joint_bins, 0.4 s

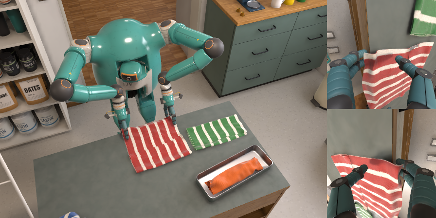R joints 102 47 -115 140 -139 74 129, 350 -127 873, 48 -1 -88, -88 2 -48, 63, tips 0 -41 146, 12 40 146, -12 40 147. L joints 108 47 -121 141 -140 68 131, 347 133 876, 47 0 -88, 88 -2 47, 63, tips 0 41 146, 12 -40 147, -12 -40 146. Torso joints 484. Base. Camera 1264 -240 2101, -62 22 -76, 34 94 -1

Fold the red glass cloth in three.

141 139 134 125 160 110 107 128 128 128 128 128 128 128 128 128 128 142 137 131 127 152 112 112 129 128 128 128 128 128 128 128 128 128 127 128 128 128
